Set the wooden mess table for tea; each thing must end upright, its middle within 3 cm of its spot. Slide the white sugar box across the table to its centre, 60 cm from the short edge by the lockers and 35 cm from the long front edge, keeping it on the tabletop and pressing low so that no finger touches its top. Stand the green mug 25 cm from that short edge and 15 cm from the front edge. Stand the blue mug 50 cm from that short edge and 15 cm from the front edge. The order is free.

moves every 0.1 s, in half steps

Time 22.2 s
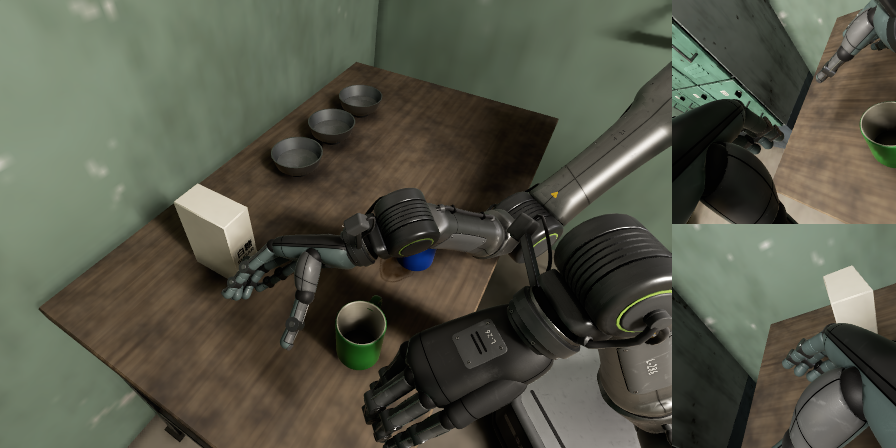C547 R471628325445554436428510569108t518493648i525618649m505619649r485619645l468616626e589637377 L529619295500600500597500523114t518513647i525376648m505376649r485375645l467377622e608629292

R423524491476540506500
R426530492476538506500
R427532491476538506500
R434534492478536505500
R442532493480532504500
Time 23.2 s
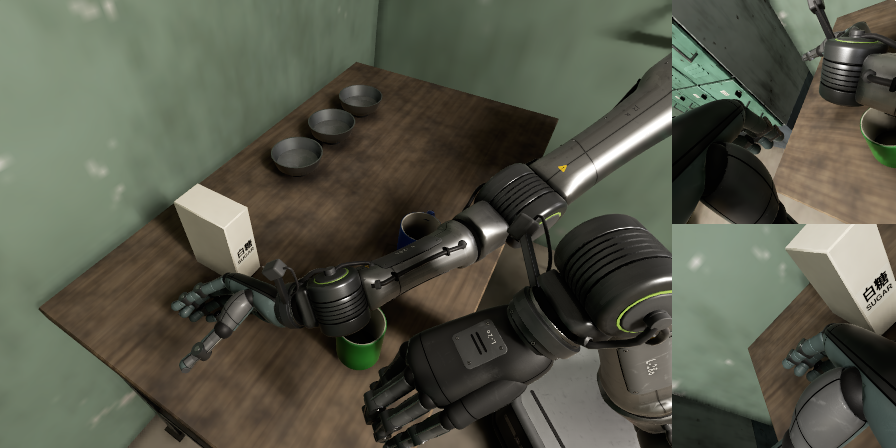C547 R444639324418533454462529588108t518493648i525618649m505619649r485619645l468616626e574609364 L529619295500600500597500523114t518513647i525376648m505376649r485375645l467377622e608629292

hold
hold
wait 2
R507496501
R510496502
hold
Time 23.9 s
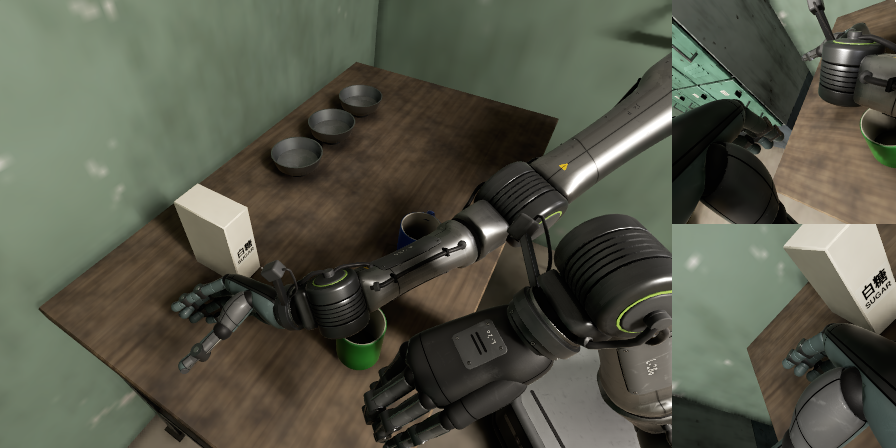C547 R444639323418533454462529588108t518493648i525618649m505619649r485619645l468616626e574609364 L529619295500600500597500523114t518513647i525376648m505376649r485375645l467377622e608629292

hold
hold
hold
Rt513508502i500507498m500502500
Rt548535498i502522491m500516499r499507499l498505498
Rt567568480i504535482m500540490r498521495l495509495
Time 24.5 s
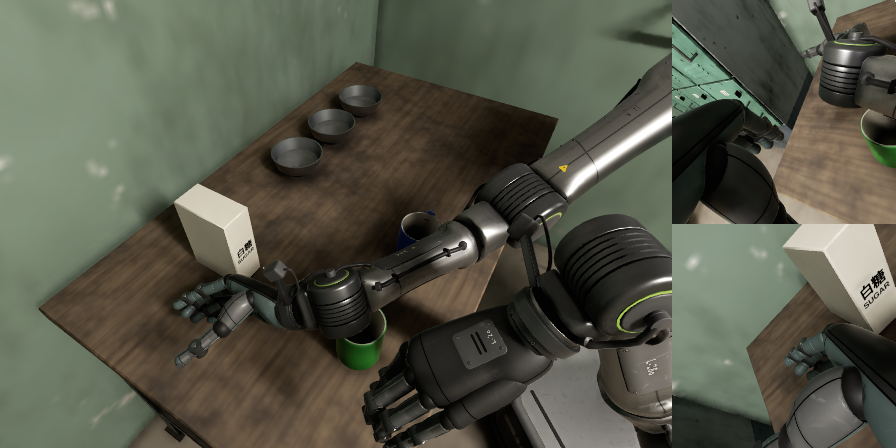C547 R445639323418533454462529588105t538503650i526628646m504624649r485621644l467617626e574610364 L529619295500600500597500523114t518513647i525376648m505376649r485375645l467377622e608629292

Rt552593456i506541472m501550481r496539483l491517489
Rt504594445i504527479m501538480r496538479l488523482
Rt481562462i502512488m501518487r497522485l490522481
Rt478529482i501503496m500511489r498512490
Rt488509496i501504495r499508492l497506493
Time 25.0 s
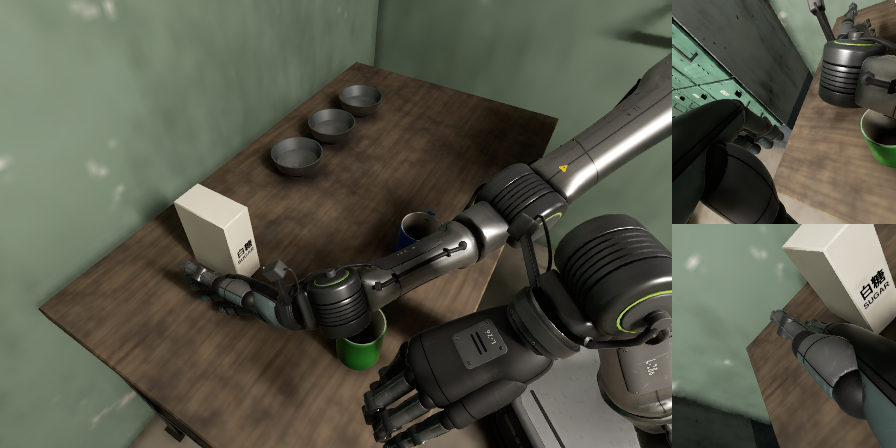C547 R445639324418533454462529588036t573619591i531667619m505678626r480667622l454642606e574610364 L529619295500600500597500523114t518513647i525376648m505376649r485375645l467377622e608629292

R504496503t493504499l499500499
R500500516502500499500
R495504534505500497500t498502498l499504494
R493510547507500496500t501500499
R492510549508500498500t501500499
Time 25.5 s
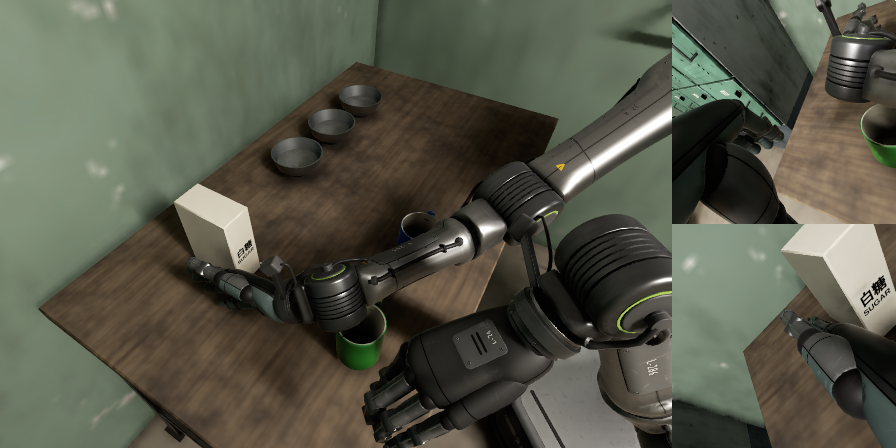C547 R444641328418535455463528589035t567623589i532671615m505682621r479672616l453642606e574610366 L529619295500600500597500523114t518513647i525376648m505376649r485375645l467377622e608629292

R492508545508500498500t500500499
R493506542508500498500t499501500
R494504540505502497500
R495504537503506496500
R495502534500510496500
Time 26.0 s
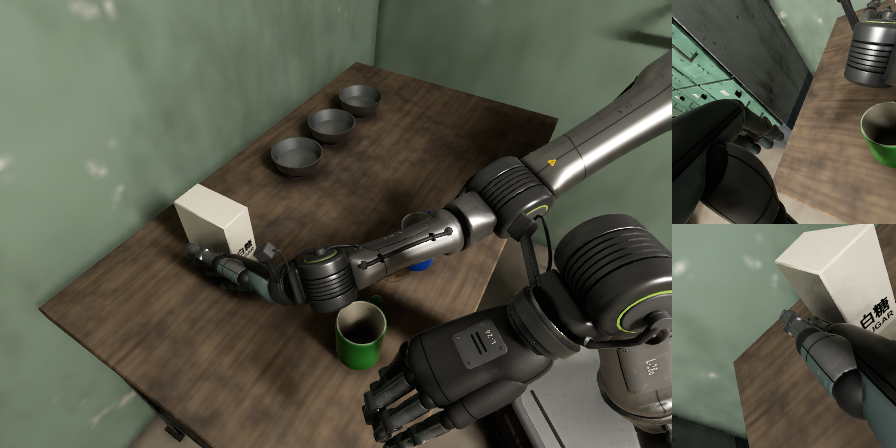C547 R441643337418539457464524590035t566624588i532671615m505682621r479672616l453643605e572611370 L529619295500600500597500523114t518513647i525376648m505376649r485375645l467377622e608629292

R495500534498512496500
R497498538497514495500
R503496539496514493500
R506496542495516491500
R510496544494518489500
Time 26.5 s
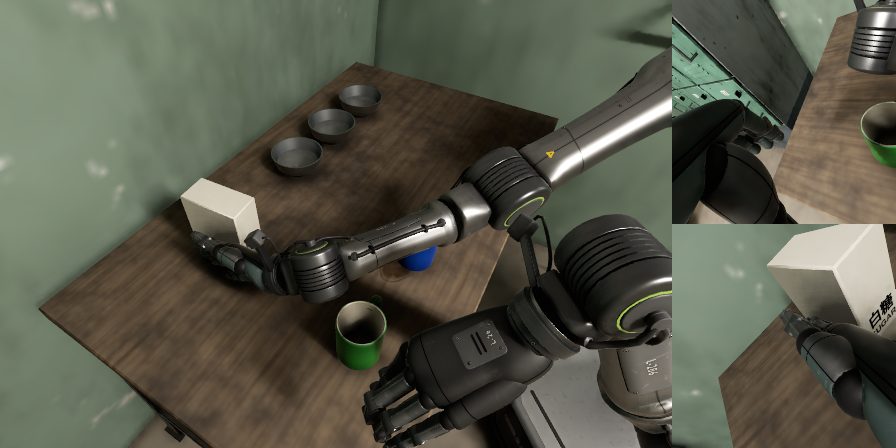C547 R440644343416541463473527592035t566624588i532671615m505681622r479672616l453643605e570607371 L529619295500600500597500523114t518513647i525376648m505376649r485375645l467377622e608629292

R510494549494520489500m499502498
R512494552493522488500m499503497
R512494557493524488500
R515494558492524486500
R517494557492524486500m499502497
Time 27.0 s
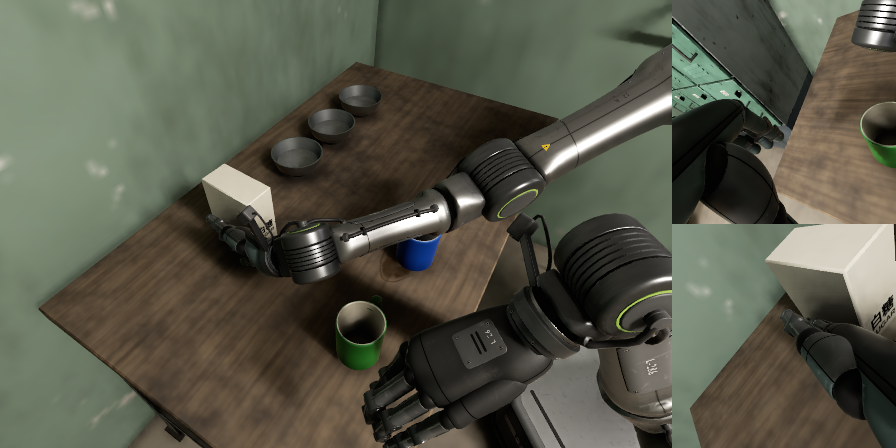C547 R441644356415547476492534594035t566624588i532671615m506682622r479672616l453643605e568605374 L529619295500600500597500523114t518513647i525376648m505376649r485375645l467377622e608629292

R518494556492522489500m498502497
R520496555492522489500
R523498556492522489500
R524496549493520490500
R522496541494516492500
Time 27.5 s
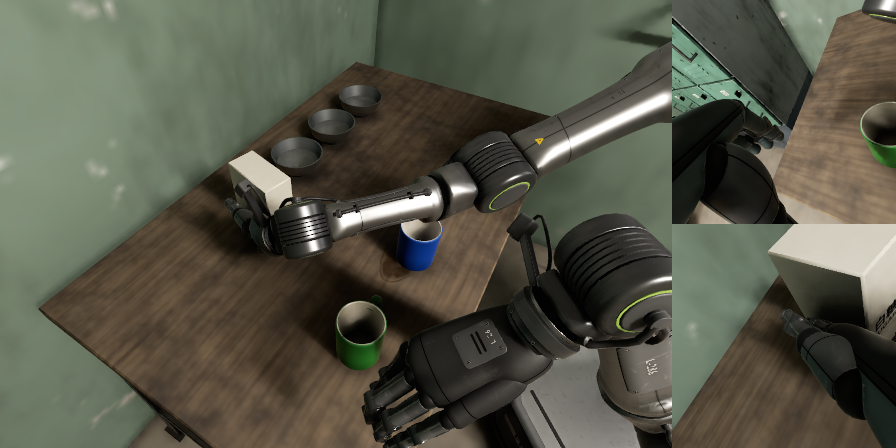C547 R444644368417554486510540591035t566624588i532671615m505683621r479672616l453643605e566605379 L529619295500600500597500523114t518513647i525376648m505376649r485375645l467377622e608629292

R517496527
hold
Rm500501499
hold
hold
Rm500501499
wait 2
R504494500
Rm501500500
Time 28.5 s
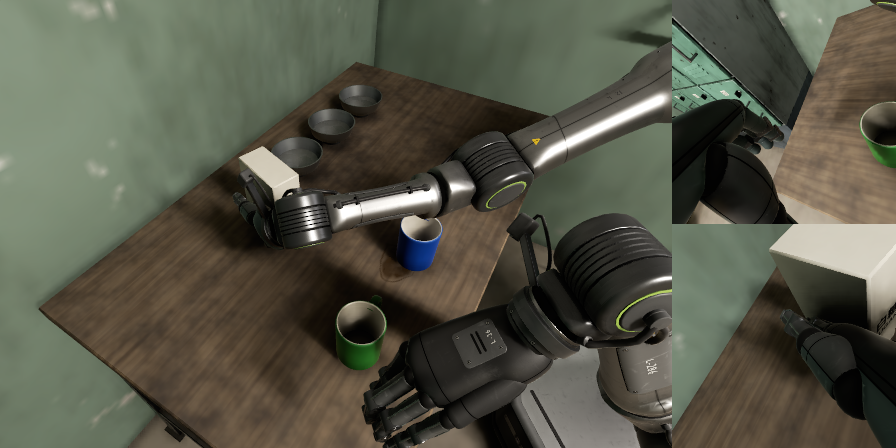C547 R446644371417555488514541590036t566624588i532671615m505684620r479672616l453643605e566607381 L529619295500600500597500523114t518513647i525376648m505376649r485375645l467377622e608629292

hold
Rm501499501
Rm500499501
R504496500500502500500
R508496514497506499500
R511496530495514498500
R516496548493520495500
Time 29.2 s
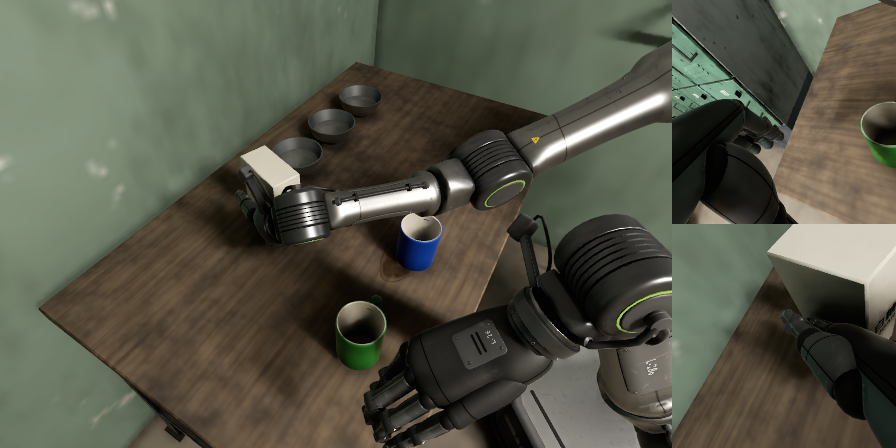C547 R446644374417555491519543588034t566624588i532671615m506681623r479672616l453643605e566606381 L529619295500600500597500523114t518513647i525376648m505376649r485375645l467377622e608629292

R521498557492522493500
R525496559492524493500m499502498
R527496560492524493500
R530496557492522493500m499502498
R534496555493520495500m499502497
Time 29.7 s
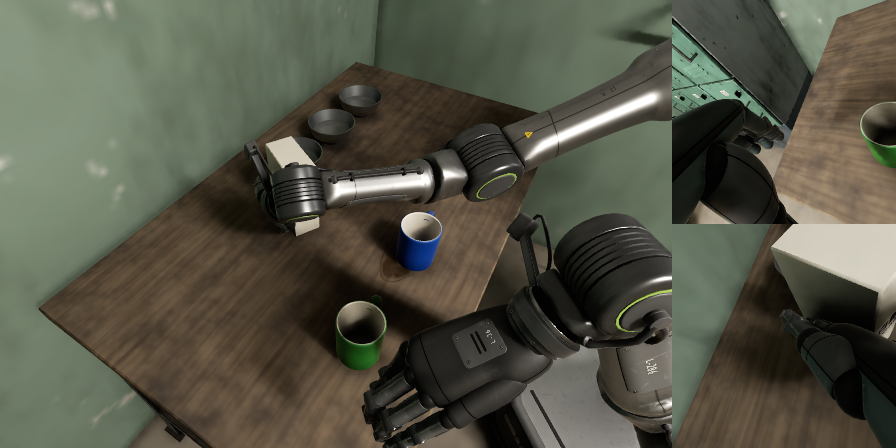C547 R451644387419559501536547581035t566624588i532671615m505683622r479672617l453643605e565607387 L529619295500600500597500523114t518513647i525376648m505376649r485375645l467377622e608629292

R539496552493518495500m499502496
R543496547493516495500m499502497
R548494543493512495500
R552496538494508497500m499500500
R558496533495502496500
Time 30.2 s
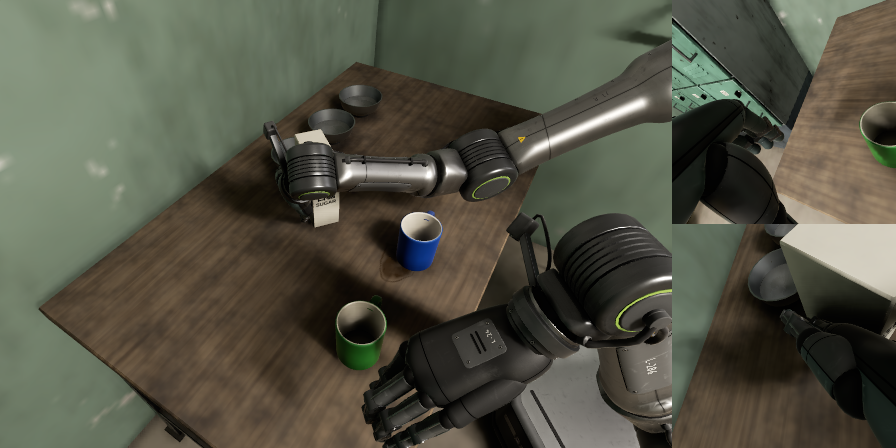C547 R461644397422562506545550574035t566624588i532671615m504683621r479672616l453643605e568615396 L529619295500600500597500523114t518513647i525376648m505376649r485375645l467377622e608629292

R560496527495498496500
R561496524495494496500m500501500
R562496523495492498500m501501500
R563498521496490497500m501501499
R564498518499488498500m501501498r499501498
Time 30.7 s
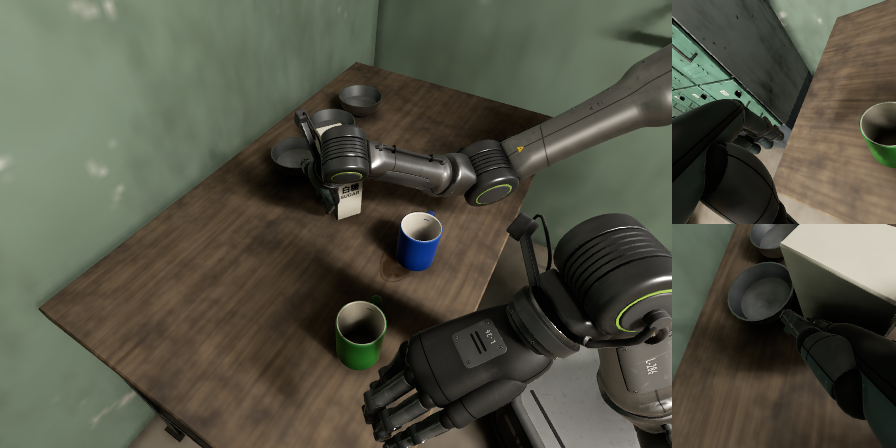C547 R474644402423564499542551575035t566624588i532671615m505682622r480672617l453643605e575628405 L529619295500600500597500523114t518513647i525376648m505376649r485375645l467377622e608629292

R563498516500486500500
R562498515500484500500m500501498
R558498515500486500500
R548498513500488500500
R532498508500492500500m501500500
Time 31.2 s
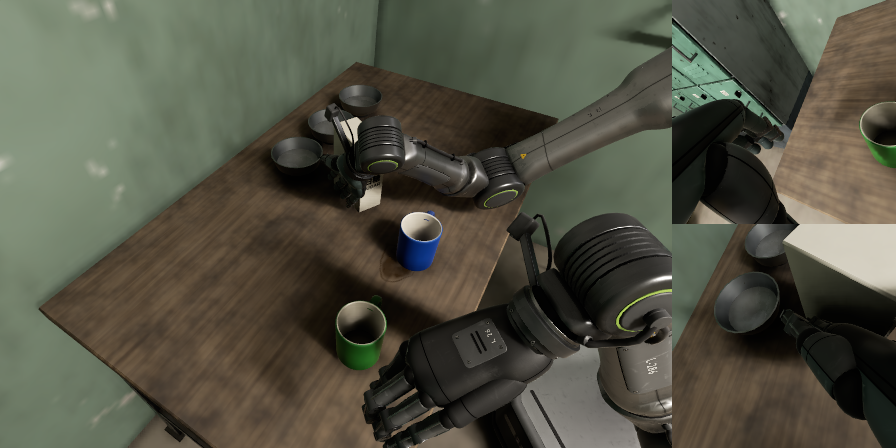C547 R485644405424564492535551578035t566624588i532671615m505683621r479672616l453643605e584638413 L529619295500600500597500523114t518513647i525376648m505376649r485375645l467377622e608629292

Rm500500501
hold
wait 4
R501498497
hold
Rr500501500
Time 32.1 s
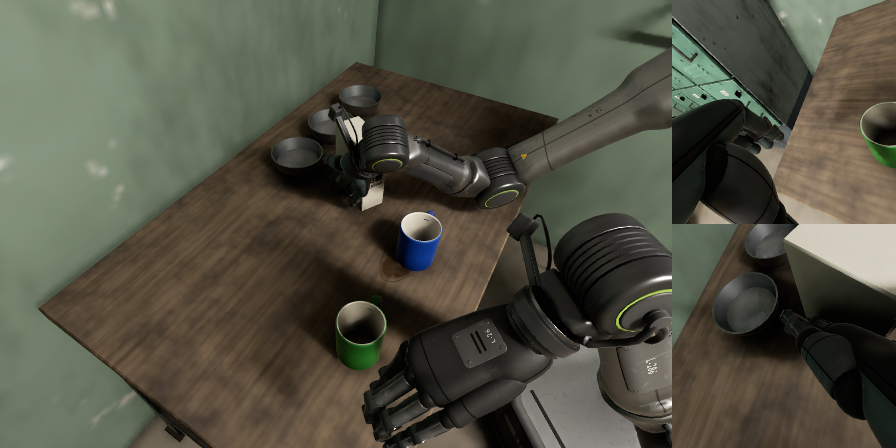C547 R486644405424564491534551579035t566624588i532671615m505683622r479672615l453643605e585639414 L529619295500600500597500523114t518513647i525376648m505376649r485375645l467377622e608629292

hold
Rr500499501
Rr500501499
R492486489r500500499
R476472476504498503500r500499500
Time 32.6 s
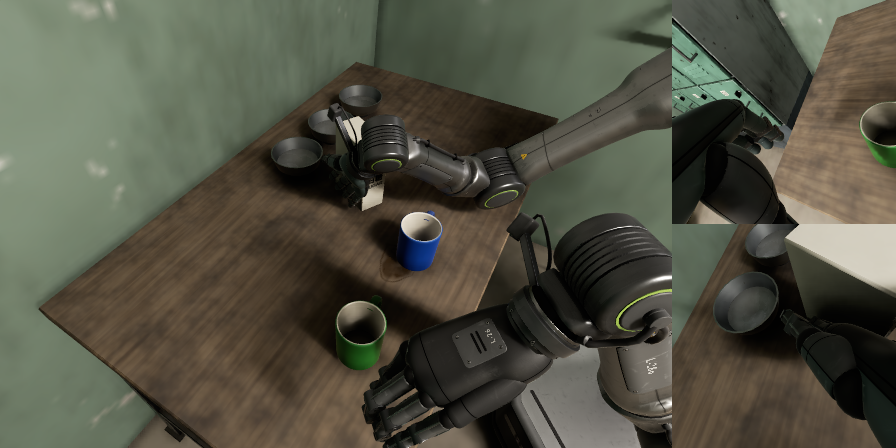C547 R485643404424564491533551579035t566624588i532671615m505683622r479672616l453643605e585639414 L529619295500600500597500523114t518513647i525376648m505376649r485375645l467377622e608629292

R461446462509492509500
R457428453516486514500r500499500
R462408454522482520500r500499501
R470398461525480521500r500504495
R480396470525480521500
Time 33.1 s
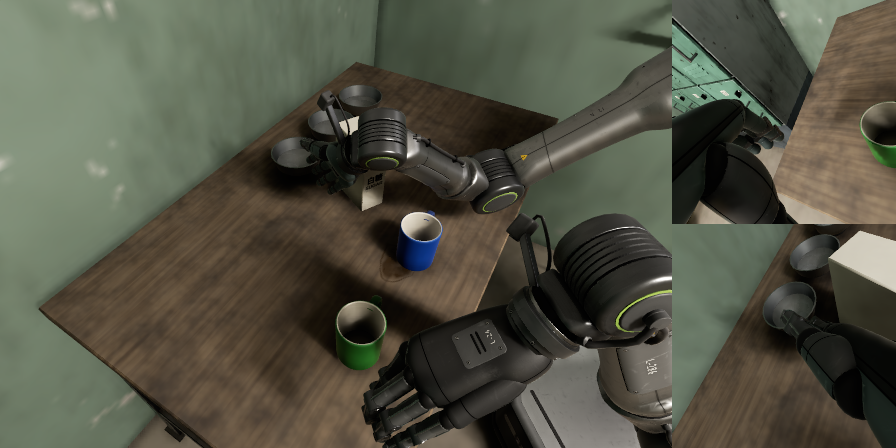C547 R476626396418557490519543588035t566624588i532671615m505683622r479668622l453643605e580633405 L529619295500600500597500523114t518513647i525376648m505376649r485375645l467377622e608629292

R485402476522482520500
R490416481519484519500
R492430484516486517500
R496452488
R498474492506496506500
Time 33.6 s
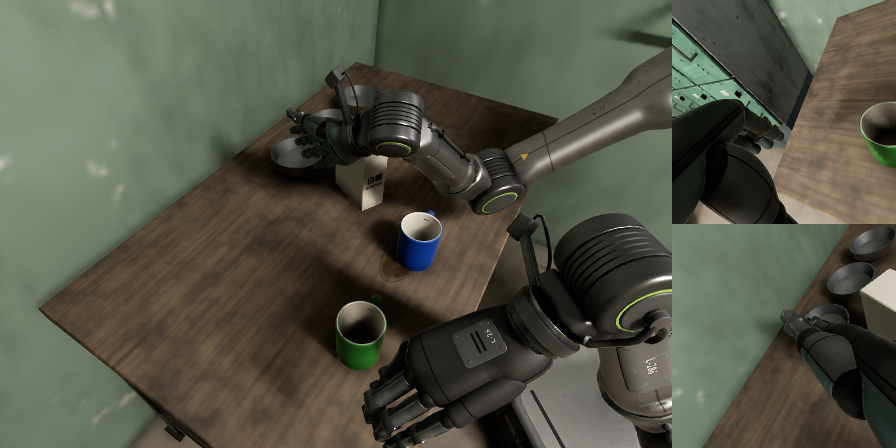C547 R474611392414549487505533594035t566624588i532671615m505683622r480669621l453643605e577630401 L529619295500600500597500523114t518513647i525376648m505376649r485375645l467377622e608629292

hold
hold
hold
hold
hold
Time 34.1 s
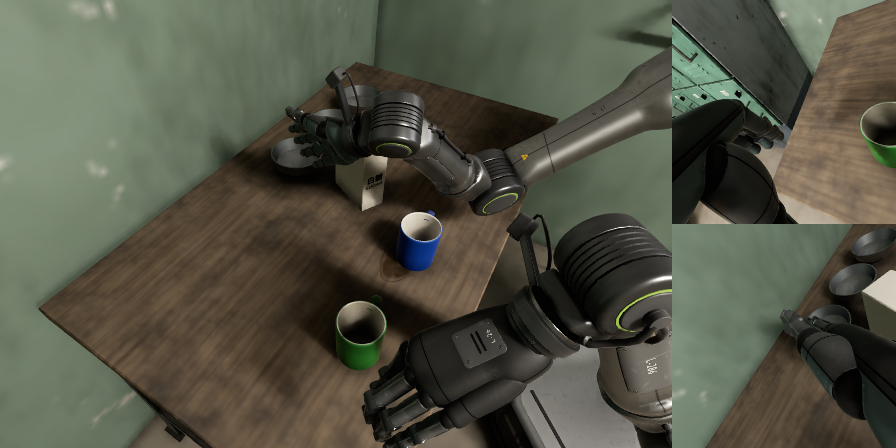C547 R473610392414549487505532595035t566624588i532671615m505683622r480669621l453643605e577630401 L529619295500600500597500523114t518513647i525376648m505376649r485375645l467377622e608629292

hold
hold
hold
hold
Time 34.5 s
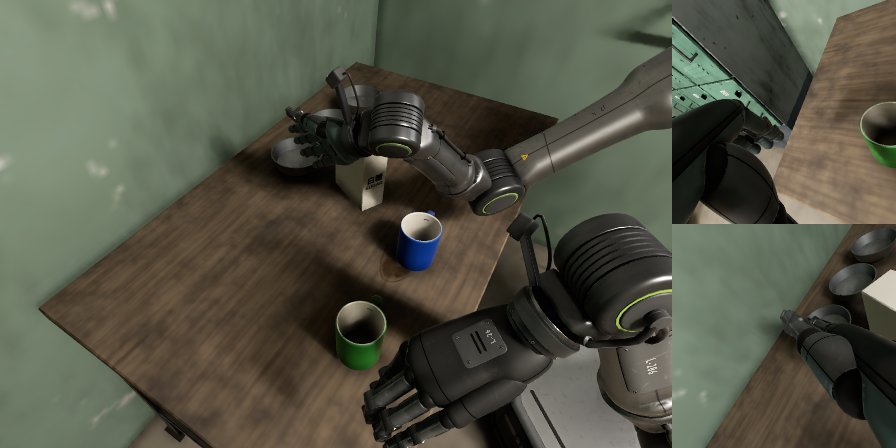C547 R473610392413549487505532594035t566624588i532671615m505683622r480669621l453643605e578630401 L529619295500600500597500523114t518513647i525376648m505376649r485375645l467377622e608629292

hold
hold
hold
hold
hold
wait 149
done
